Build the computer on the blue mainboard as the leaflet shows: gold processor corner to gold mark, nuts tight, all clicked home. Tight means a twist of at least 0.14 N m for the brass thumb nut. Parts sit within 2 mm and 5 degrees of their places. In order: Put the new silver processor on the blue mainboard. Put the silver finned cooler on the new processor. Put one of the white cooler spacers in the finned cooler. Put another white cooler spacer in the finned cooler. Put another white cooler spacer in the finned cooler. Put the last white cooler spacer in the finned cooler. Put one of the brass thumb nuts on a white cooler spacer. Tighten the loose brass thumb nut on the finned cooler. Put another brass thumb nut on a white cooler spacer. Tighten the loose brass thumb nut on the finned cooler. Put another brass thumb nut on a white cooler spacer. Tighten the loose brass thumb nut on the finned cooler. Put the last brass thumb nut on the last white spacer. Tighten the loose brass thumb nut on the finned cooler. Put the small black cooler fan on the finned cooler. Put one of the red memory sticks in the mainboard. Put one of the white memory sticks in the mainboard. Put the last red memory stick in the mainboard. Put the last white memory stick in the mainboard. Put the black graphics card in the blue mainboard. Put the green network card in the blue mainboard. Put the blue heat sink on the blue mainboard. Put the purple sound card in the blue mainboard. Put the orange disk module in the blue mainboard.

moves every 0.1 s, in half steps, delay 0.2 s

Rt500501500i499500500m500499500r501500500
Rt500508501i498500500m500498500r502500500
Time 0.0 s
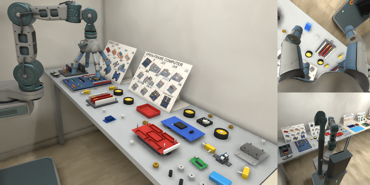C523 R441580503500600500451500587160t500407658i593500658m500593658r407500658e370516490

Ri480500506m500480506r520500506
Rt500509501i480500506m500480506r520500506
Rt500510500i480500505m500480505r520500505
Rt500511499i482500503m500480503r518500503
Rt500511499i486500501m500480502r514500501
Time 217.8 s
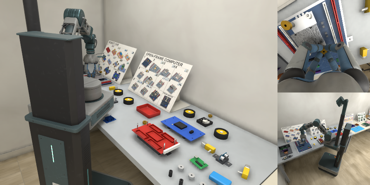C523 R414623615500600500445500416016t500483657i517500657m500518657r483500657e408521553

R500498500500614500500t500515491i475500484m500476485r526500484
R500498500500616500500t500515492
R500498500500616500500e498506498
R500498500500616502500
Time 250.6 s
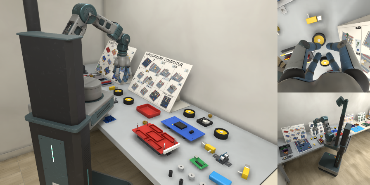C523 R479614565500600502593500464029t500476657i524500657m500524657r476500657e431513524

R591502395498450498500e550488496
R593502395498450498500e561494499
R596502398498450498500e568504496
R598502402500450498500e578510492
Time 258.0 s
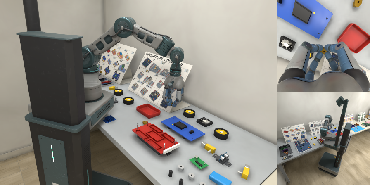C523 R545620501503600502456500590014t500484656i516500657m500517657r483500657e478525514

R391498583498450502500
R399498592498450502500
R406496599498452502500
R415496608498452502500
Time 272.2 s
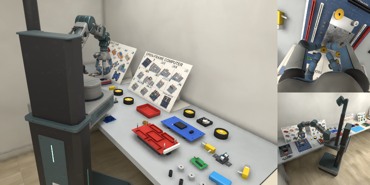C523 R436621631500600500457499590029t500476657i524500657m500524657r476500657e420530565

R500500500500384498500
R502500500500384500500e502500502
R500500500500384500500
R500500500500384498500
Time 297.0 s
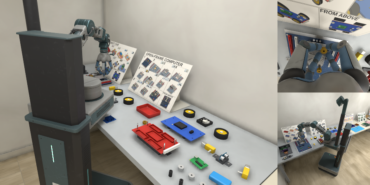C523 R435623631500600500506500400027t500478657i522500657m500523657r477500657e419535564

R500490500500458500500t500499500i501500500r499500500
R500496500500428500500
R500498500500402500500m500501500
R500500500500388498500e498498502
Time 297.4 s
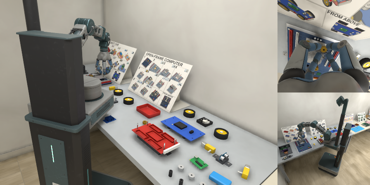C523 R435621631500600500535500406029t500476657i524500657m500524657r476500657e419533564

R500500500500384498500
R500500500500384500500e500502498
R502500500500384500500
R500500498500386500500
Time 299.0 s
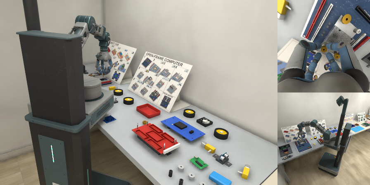C523 R435621631500600500448500586030t500476657i524500657m500525658r476500657e420530565

R500500500500384500500e500500498
R500500500500384500500
R498500500500384498500
R500500500500386498500
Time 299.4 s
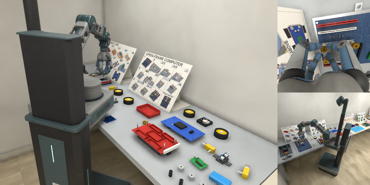C523 R435621631500600500400500505030t500476657i524500657m500525658r476500657e420529566

R500500500500386500500
R500502500500394500500e500500500
R502508500500412500500
R500512498500442500500
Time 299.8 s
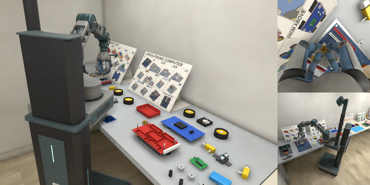C523 R435622631500600500429500429030t500476657i524500657m500525658r476500657e421528566

R500510500500474500500
hold
R502504500
hold
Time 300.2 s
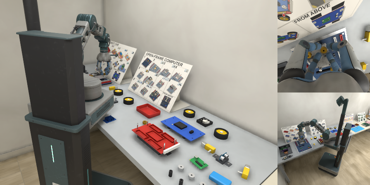C523 R435623631500600500451500413029t500476657i524500657m500524657r476500657e421528567

hold
Rt500505500i495500500m500497501r504500500
hold
Ri495500500m500496501r504500500
Rt500499500i495500500m500495500r504500500
Rt500499500i495500500m500495500r504500500
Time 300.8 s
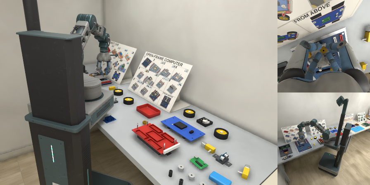C523 R435623631500600500451500413023t500479658i521500657m500522657r479500657e421528567

Ri498500500m500495500r502500500
Rt500505498i494500497m500494497r505500497
Rt500512495i484500491m500484491r515500492
Rt500517491i475500484m500476484r524500485
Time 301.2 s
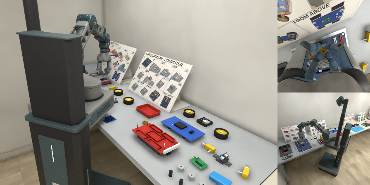C523 R435623631500600500450500413020t500480657i518500658m500518658r480500658e421528567

Rt500516491i474500484m500474484r526500485
R500498502500516500500r525500485
R500498500500544500500m500476485
R500498500500572500500r524500486
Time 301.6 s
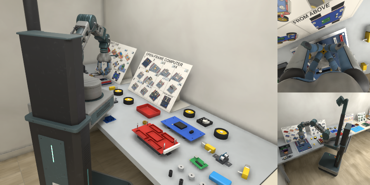C523 R435624631500600500447500416015t500483656i516500657m500517657r482500656e421528567

R500498500502596500500
R500498500500612500500e495510497
R500498500500616500500
R500498500500616500500
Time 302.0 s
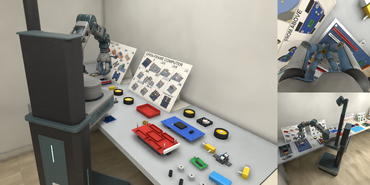C523 R435624631500600500406500467015t500483656i516500657m500517657r482500656e421529566

R500498500500616500500
R500498500500616500500
R500498500500616500500e495510497
R502498500500616500500
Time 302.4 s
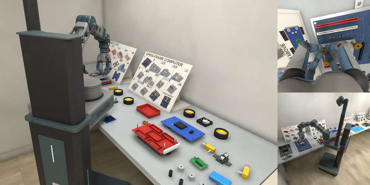C523 R435624631500600500414500550015t500483656i516500657m500517657r482500656e420530566

R502498500500616500500
R502498500500616500500
R502498500500616500500
R502498500500616500500e497508496
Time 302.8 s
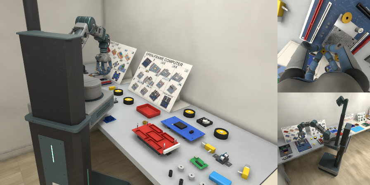C523 R435624631500600500482500598015t500483656i516500657m500517657r482500656e420531566

R502498500500616500500
R502498500502616500500
R502498498502616500500
R500496498500616502500e499508494
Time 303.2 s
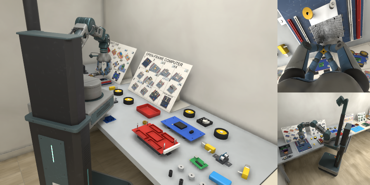C523 R435624631501600500563500577015t500483656i516500657m500517657r483500656e419532566

R500498498500616502500
R500498498500614500500
R500498498500614500500
R500498498500616500500i475501485r524501486
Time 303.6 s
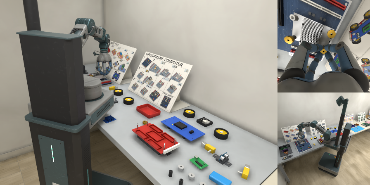C523 R435624631500600500600500502015t500483656i517500657m500517657r482500656e419533565

R500496498500616500500i475501485r524501486e497506496
R500496498500616500500i475501485r524501486
R500498498500616500500i475501485r524501485
R500498500500606500500i475502485r525502485
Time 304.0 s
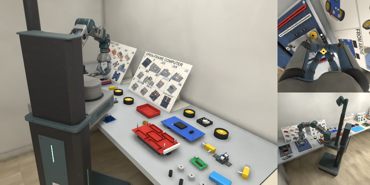C523 R435624631500600500567500426016t500482656i517500657m500517657r482500657e419534565

R498498500500588500500i476502485m500477486r524502485e498504498
R500498500502560500500i476502485r524502486
R500498500502528500500i476502485r524502486
R500498500500508500500i476502485r524502486
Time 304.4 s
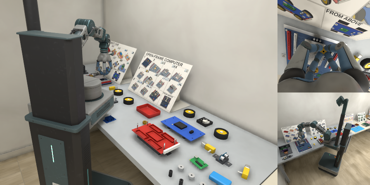C523 R435624631500600500509500400014t500483656i516500657m500516656r483500656e419535565

Ri476502485r524502486
Ri476502485r524502486
Rt500507497i487501494m500488494r512501494
R498498502t500501500i499500500m500501500r499500500
Rt500498500i502500500m500502500r498500500
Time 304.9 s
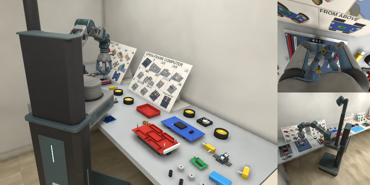C523 R435624631500600500507500400015t500483656i516500657m500516656r483500656e419535565

Rt500496500i504500500m500503500r496500500
R498494500i503500499
R500482498t500499500
R503468495500496500500m500500499
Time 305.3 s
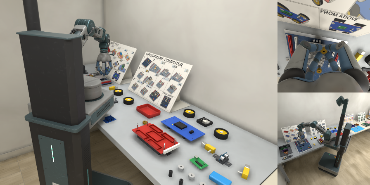C523 R435623631500600500506500400022t500479656i520500657m500520657r479500656e419535565

R508454489500492500500t500500501i503500500m500502500r499500500
R520456475500484500500t500498501m500503501r498500501
R534474454500472500500t500497501i503500501m500504501
R547490436498460500500t500497501r498500501e511476456
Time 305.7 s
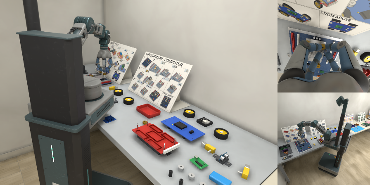C523 R436616629500600501510501401023t500479656i522500657m500521657r478500656e418531563

R555498425498450500500e515476451
R560502418500446500500i501500500e518472449
R564502415500444500500r499500500e518472449
R564502415498444500500e518480449
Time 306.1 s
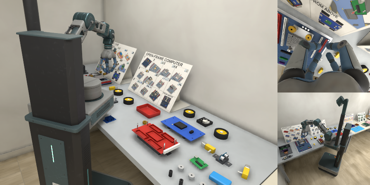C523 R448614613500600501546501411029t500476657i524500657m500524657r476500657e422523550

R562502416498444498500
R562502416500444498500
R562502416498444500500
R564502415498444500500
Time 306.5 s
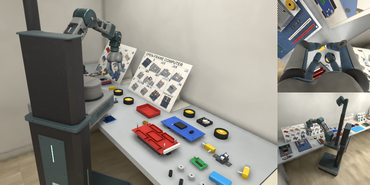C523 R460614597500600501575501434029t500476657i524500657m500524657r476500657e425520542

R564504417498444498500
R562502416498444498500
R562502416498444500500
R564502415500444500500
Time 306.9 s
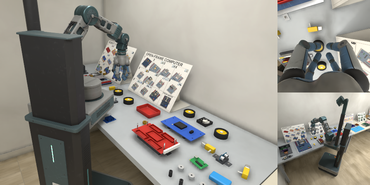C523 R475615576500600500597500475029t500476657i524500657m500524657r476500657e430516531

R564504415500444500500
R562502416498444498500e528490484
R564502417498444498500e531484493
R564504417498444500500e536484497
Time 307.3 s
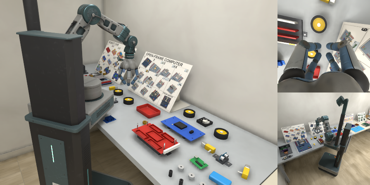C523 R489616558500600501599500516029t500476657i524500657m500524657r476500657e436514525

R562504416498442500500e540488496
R562502416498442500500e542492494
R562502416500444500500e545496491
R564502417500444500500e549500490
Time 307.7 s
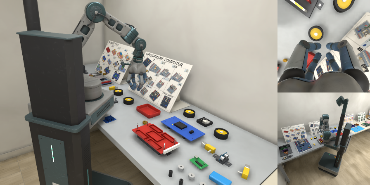C523 R502616539500600500583500556029t500476657i524500657m500524657r476500657e444511524

R562502418498444498500e551506488
R562504416498444498500e552508486
R562504414500444500500e556512481
R564502415500444500500
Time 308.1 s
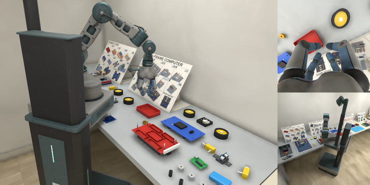C523 R516617521500600500553500585029t500476657i524500657m500524657r476500657e456512521

R564502417498444498500
R562502416498444498500e561516476
R562504416500444498500
R562504418500444498500
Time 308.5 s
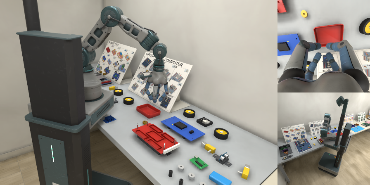C523 R529617503500600500514500599029t500476657i524500657m500524657r476500657e469516516

R557502423500446500500
R550502432498454498500
R541502447498464498500
R527500464500476498500
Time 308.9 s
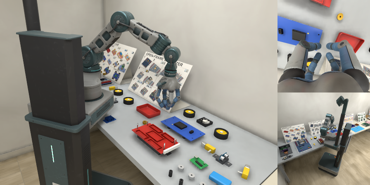C523 R542618486500600500475500597029t500476657i524500657m500524657r476500657e481521509

R517500479500486498500
R508502489500494500500
R501500496500498500500
hold
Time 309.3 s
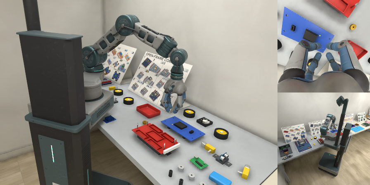C523 R546618480500600500463500593029t500476657i524500657m500524657r476500657e485524506

hold
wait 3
R500502502
hold
hold
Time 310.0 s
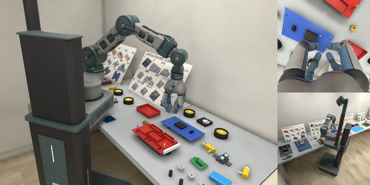C523 R546618480500600500463500593029t500476657i524500657m500524657r476500657e485524506

hold
B498500503
B492500510
B484500522
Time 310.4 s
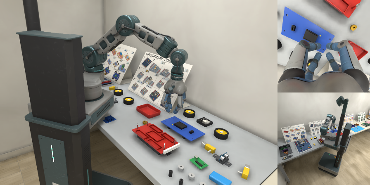C523 R546619481500600500463500593029t500476657i524500657m500524657r476500657e485524506

B476499534
B469499545
R500500500 B462498553
R500500500 B456498560
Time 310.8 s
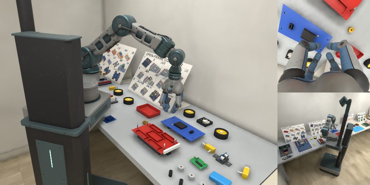C523 R542619482500600500456500590029t500476657i524500657m500524657r476500657e481524503

B451497566
B448496571
B445496575
B444496575
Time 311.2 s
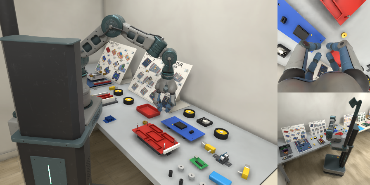C523 R532619483500600500437500578029t500476657i524500657m500524657r476500657e467524489

B444496575
R500500502 B446496573
B448496569
B452497564
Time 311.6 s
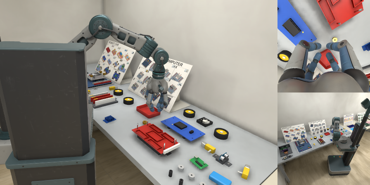C523 R521619481500600500421500561029t500476657i524500657m500524657r476500657e456524472

B457497556
R502500500 B464498549
B470498539
B478499529
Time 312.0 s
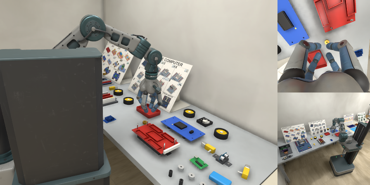C523 R513618478500600500411500545029t500476657i524500657m500524657r476500657e451524457

B486499518
hold
R500500500
hold
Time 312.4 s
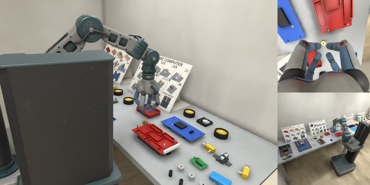C523 R511618476500600500408500540029t500476657i524500657m500524657r476500657e450524452

hold
R501506504502500498500 B500500500
R499512508501498496500
R499514506501498496500
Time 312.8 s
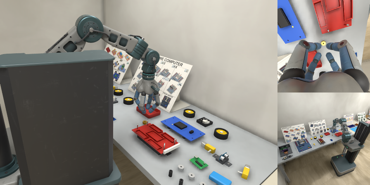C523 R512619477500600501408500540029t500476657i524500657m500524657r476500657e451524452

R498514502
hold
hold
R500500500
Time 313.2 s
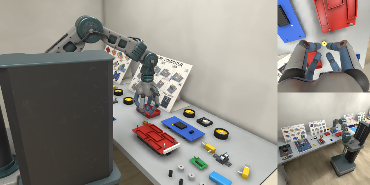C523 R511622477502600501408501539029t500476657i524500657m500524657r476500657e450524452

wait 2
R500490500
R500482500
R500482500
R500488500
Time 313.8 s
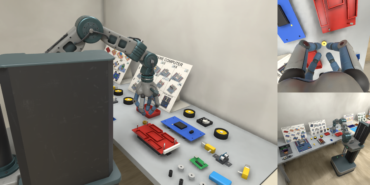C523 R511621478502600501408502539029t500476657i524500657m500524657r476500657e450524452

R500492500
hold
hold
hold
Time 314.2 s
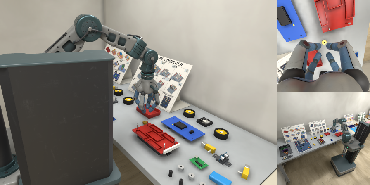C523 R511618478502600501408502539029t500476657i524500657m500524657r476500657e449523452

R500510500r501500500
R500524500
R500546500
R500564502498500500500
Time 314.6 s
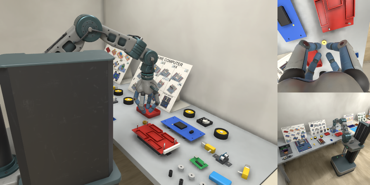C523 R511620478502600501408502539029t500476657i524500657m500524657r476500657e450524452

R500568502
R500558500500500498500
R498538500
R498520500
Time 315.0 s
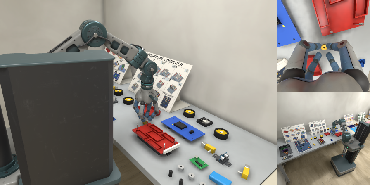C523 R512634478502600500408502539029t500476657i524500657m500524657r476500657e454529454

R500508500
R500504500
hold
hold
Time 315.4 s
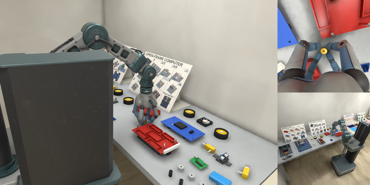C523 R511637478503600501408502539029t500476657i524500657m500524657r476500657e455531454

hold
Rt500505500i496500500m500495500r505500500
hold
Rt500505500i496500500m500495500
Rt500505500i495500500m500495500r505500500
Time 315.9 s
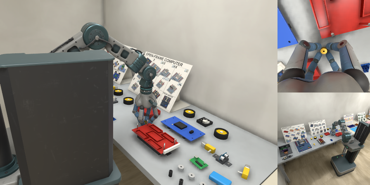C523 R511637478503600501408502539023t500479658i522500657m500521658r479500657e455531454

Rt500505500m500495500r505500500
Rt500501500i495500500m500499500r501500500
Rt500504498i495500498m500493497r506500497
Rt500511494i485500492m500483491r516500491
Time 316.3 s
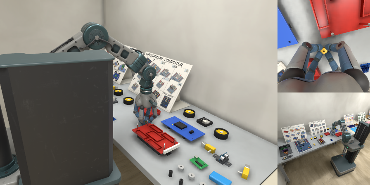C523 R511637478503600501408502539018t500482658i519500658m500519658r482500658e455531454

Rt500517490i476500485m500474484r525500484
Rt500518490i475500484m500473483r526500484
R500498500
R500488500
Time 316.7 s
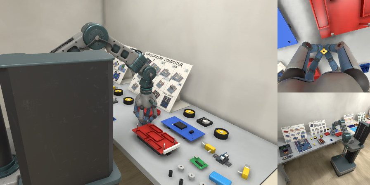C523 R511637478503600501408502539014t500484657i517500657m500517657r484500657e455531454

R500472500
R500448502500498500500
R497430507500494500500
R487436518500482500500e473478496
